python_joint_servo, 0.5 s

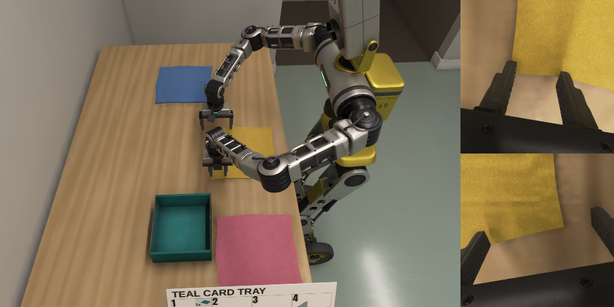R joints 73 31 -93 86 77 -77 -32, 472 -135 35, 0 1 -100, 100 -3 0, 110. L joints 80 25 -103 82 83 -72 -32, 478 106 34, 0 1 -100, -100 3 0, 44. Torso joints 435. Base. Camera 484 865 1128, -4 -61 -79, -100 7 0
right.servo_j([1.282, 0.546, -1.631, 1.503, 1.339, -1.345, -0.553])
right.gripper.move(0.110)
left.servo_j([1.394, 0.435, -1.797, 1.435, 1.444, -1.260, -0.561])
left.gripper.move(0.044)
torso.move(0.435)
base.move(0.000, 0.000, 0.000)

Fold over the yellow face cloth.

right.servo_j([1.274, 0.543, -1.635, 1.496, 1.328, -1.339, -0.553])
right.gripper.move(0.075)
left.servo_j([1.386, 0.433, -1.799, 1.429, 1.439, -1.253, -0.564])
